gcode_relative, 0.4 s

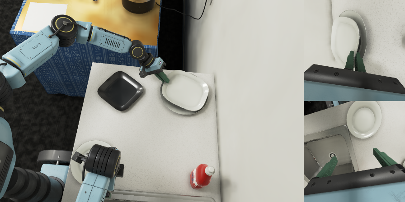R 422 19 1120, 0 0 -100, 0 100 0, 110. L 598 497 956, 70 -27 -66, -63 21 -75, 6. Camera 505 -106 1924, 3 45 -89, 99 7 7

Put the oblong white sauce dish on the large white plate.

T2 G91 G1 X0.1 Y-0.1 Z-1.0 A0.1 B0.1 C0.3 S14.0
